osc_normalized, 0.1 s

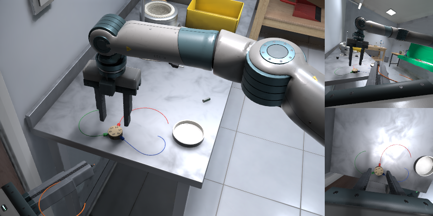R 754 43 59, 0 0 -100, -63 -77 0, 56. L 561 175 154, 28 -96 0, -90 -26 34, 7. Camera 173 229 717, 61 -34 -71, -44 -90 6

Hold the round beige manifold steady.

[-0.001, -0.001, -0.062, 0.000, 0.000, 0.000, 0.19, 0.000, 0.000, 0.000, 0.000, 0.000, 0.000, 1.00]
